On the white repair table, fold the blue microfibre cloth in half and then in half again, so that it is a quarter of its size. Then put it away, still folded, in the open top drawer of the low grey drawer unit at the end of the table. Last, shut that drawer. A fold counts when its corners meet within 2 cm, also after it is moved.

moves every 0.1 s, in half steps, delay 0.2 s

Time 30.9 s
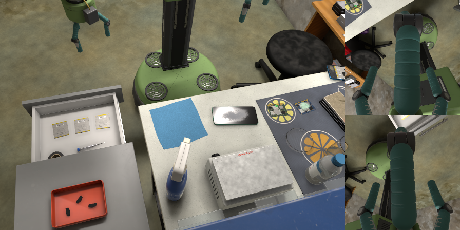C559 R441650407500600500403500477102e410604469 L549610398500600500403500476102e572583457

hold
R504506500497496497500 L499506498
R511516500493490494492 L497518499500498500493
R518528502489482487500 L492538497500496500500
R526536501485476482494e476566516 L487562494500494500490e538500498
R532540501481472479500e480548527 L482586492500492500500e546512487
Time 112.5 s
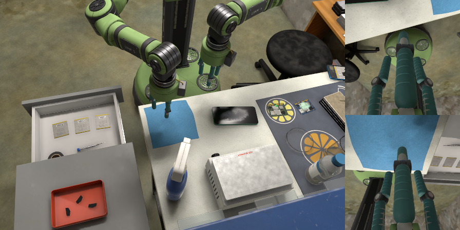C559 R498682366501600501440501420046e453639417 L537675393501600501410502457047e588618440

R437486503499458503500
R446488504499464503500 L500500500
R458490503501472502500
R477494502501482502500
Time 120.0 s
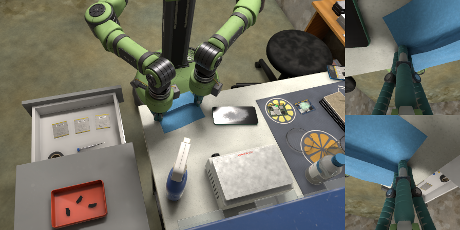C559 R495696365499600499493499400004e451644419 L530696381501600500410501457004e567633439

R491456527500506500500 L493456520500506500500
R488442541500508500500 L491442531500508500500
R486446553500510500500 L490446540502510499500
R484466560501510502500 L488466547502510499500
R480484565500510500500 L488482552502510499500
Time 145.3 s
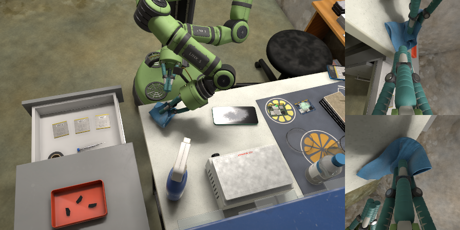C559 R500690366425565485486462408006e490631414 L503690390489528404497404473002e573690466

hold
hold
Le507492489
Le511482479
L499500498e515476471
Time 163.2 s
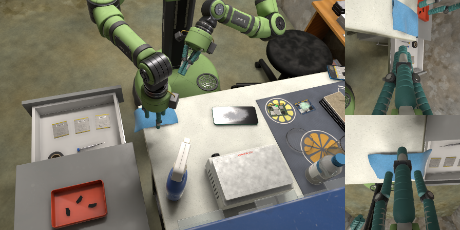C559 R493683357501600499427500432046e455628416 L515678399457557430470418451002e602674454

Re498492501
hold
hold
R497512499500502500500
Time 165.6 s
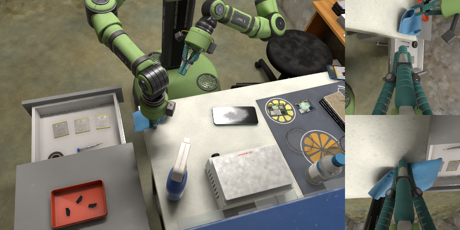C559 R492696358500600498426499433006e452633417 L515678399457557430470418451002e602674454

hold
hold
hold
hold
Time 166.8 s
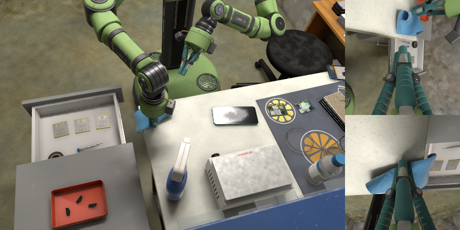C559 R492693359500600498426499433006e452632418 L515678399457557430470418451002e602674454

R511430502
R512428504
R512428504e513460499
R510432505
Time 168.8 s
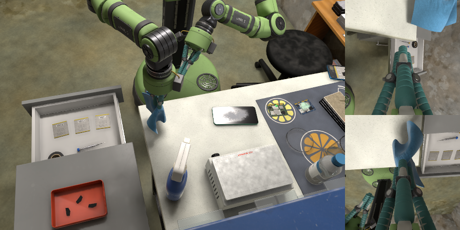C559 R496666360500600498426499433006e455620417 L515678399457557430470418451002e602674454

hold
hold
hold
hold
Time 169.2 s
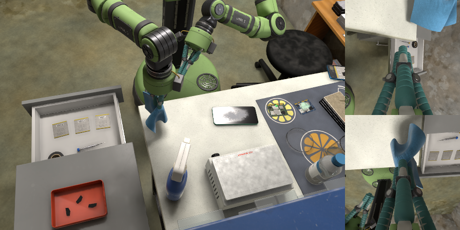C559 R496666360500600498426499433006e455620417 L515678399457557430470418451002e602674454

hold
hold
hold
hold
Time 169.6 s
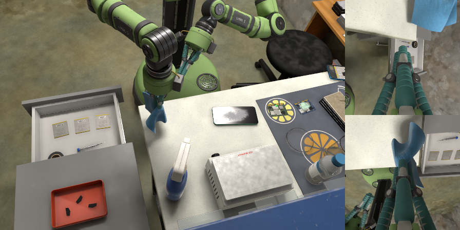C559 R496666360500600498426499433006e455620417 L515678399457557430470418451002e602674454

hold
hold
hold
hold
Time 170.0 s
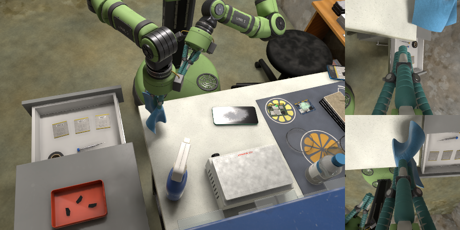C559 R496666360500600498426499433006e455620417 L515678399457557430470418451002e602674454

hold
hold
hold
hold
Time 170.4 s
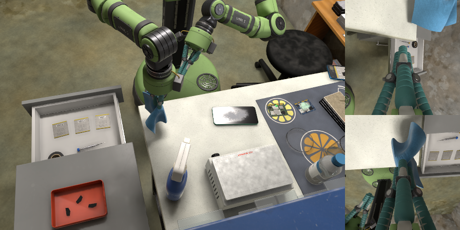C559 R496666360500600498426499433006e455620417 L515678399457557430470418451002e602674454

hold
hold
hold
R512504504
R526508507
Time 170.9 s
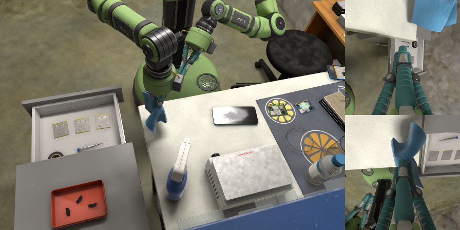C559 R496666360500600498426499433006e455620417 L515678399457557430470418451002e602674454

R538516511
R537522512
R512528508
R482532505
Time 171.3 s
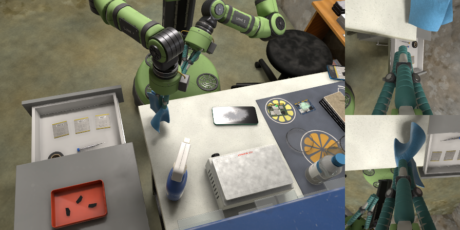C559 R500668361500600498426499433006e457620417 L515678399457557430470418451002e602674454

R462534502
R456534504
R456532504
R459534505
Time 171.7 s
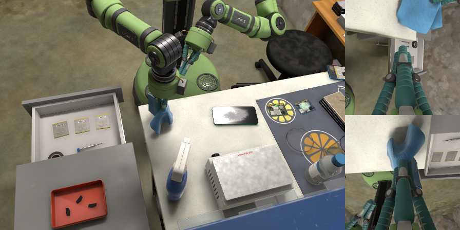C559 R498674362500600498426499433006e454623417 L515678399457557430470418451002e602674454

R457534506
R460534507
R462532506
R464530507
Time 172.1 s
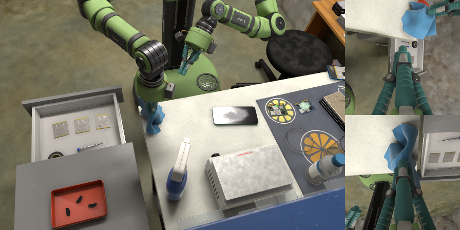C559 R490680363501600498426499433006e448626419 L515678399457557430470418451002e602674454

R466528506e475506512
R469528508e476506511
R472526506e480506510
R476522505
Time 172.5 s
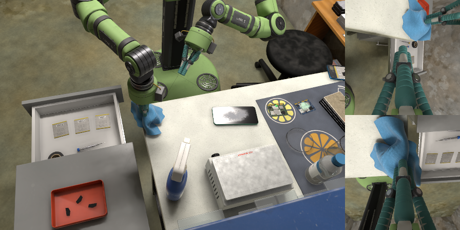C559 R483686364500600498426499433006e442629422 L515678399457557430470418452002e602674454

R484514504
hold
hold
hold
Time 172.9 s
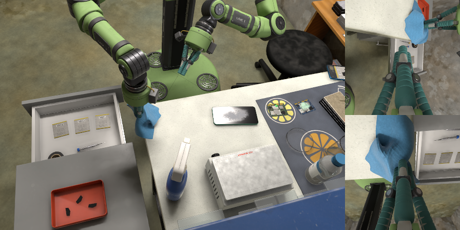C559 R480689365501600498426499433006e439630424 L515678399457557430470418451002e602674454

hold
hold
hold
hold
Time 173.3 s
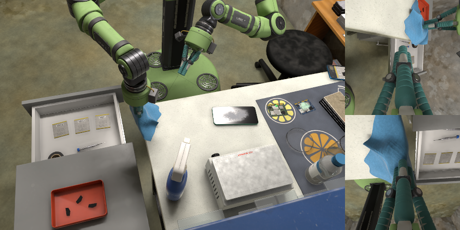C559 R479689365500600498426499433006e439630424 L515678399457557430470418451002e602674454

hold
hold
hold
hold
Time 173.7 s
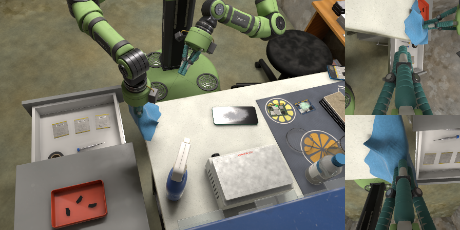C559 R479689365500600498426499433006e439630424 L515678399457557430470418451002e602674454

hold
hold
hold
hold
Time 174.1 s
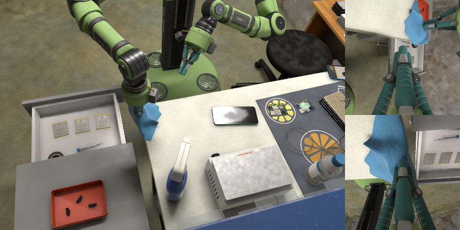C559 R479689365500600498426499433006e439630424 L515678399457557430470418451002e602674454

hold
R499502509
R498504518
R497506531
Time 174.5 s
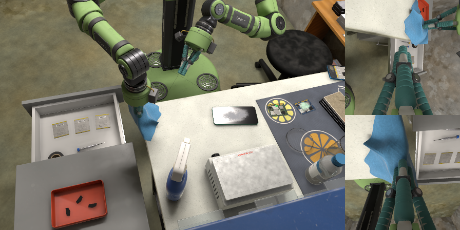C559 R479689365500600498426499433006e439630424 L515678399457557430470418451002e602674454

R493508539
R492508546
R492508546
R492508548
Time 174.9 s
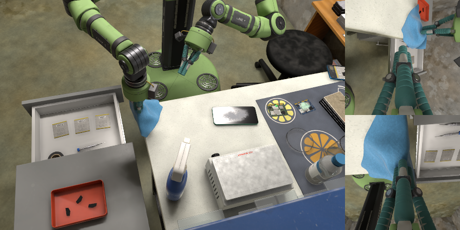C559 R479690370500600498426499433006e435630426 L515678399457557430470418451002e602674454

R492506546
R492506540
R494504528
R496502517
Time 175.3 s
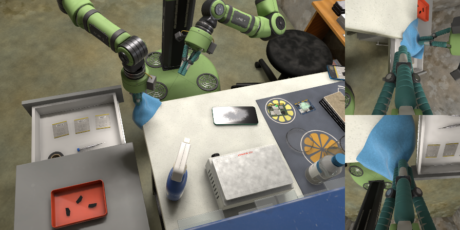C559 R477692380500600497426499433006e429631431 L515678399457557430470418451002e602674454

R500502506
R507502495
R517504487
R523504481
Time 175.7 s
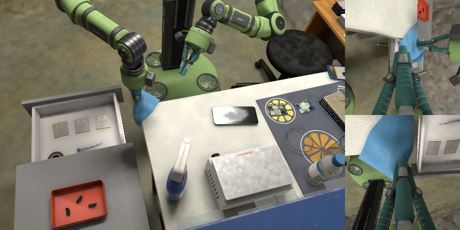C559 R477692383500600498426499433006e427631433 L515678399457557430470418451002e602674454

R526506477
R527506475e531496475 Le499500498
R527506475
R526506477
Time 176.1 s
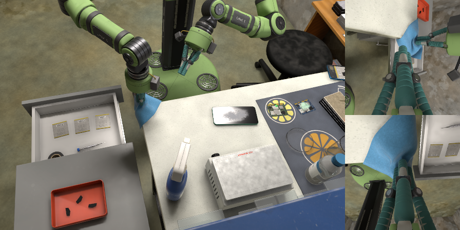C559 R481693379500600498426499433006e430632430 L515678399457557430470418451002e602674454

R523504481
R515504488
hold
hold
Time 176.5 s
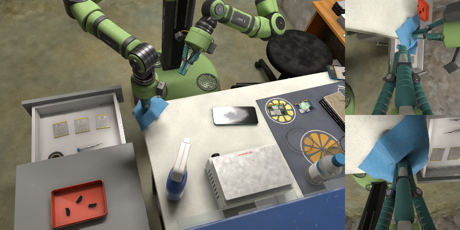C559 R485694375500600498426499433006e435632426 L515678399457557430470418451002e602674454

hold
hold
hold
hold
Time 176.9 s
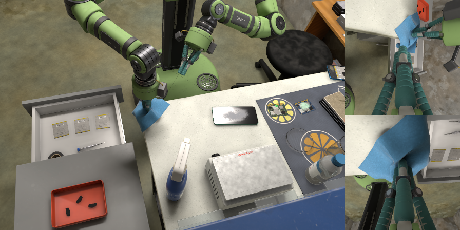C559 R486694375500600498426499433006e436632425 L515678399457557430470418452002e602674454

hold
hold
hold
hold
